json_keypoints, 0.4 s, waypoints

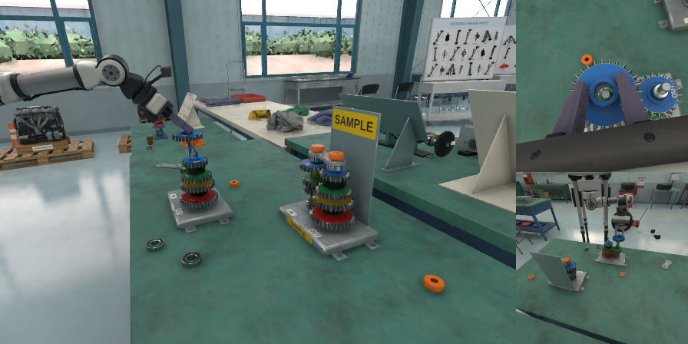R 710 221 233, 69 -14 -71, -19 -98 1, 33. Base. Camera 383 -542 389, 56 75 -35, 79 -61 -3
{"arm": {"points": [626.5, 238.5, 317.6, 714.7, 247.3, 232.5, 704.6, 195.5, 233.0]}, "base": [0.0, 0.0, 0.000]}

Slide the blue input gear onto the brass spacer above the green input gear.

{"arm": {"points": [627.1, 240.0, 278.7, 712.8, 231.9, 194.4, 708.8, 212.1, 194.7]}, "base": [-0.2, -0.1, 0.000]}
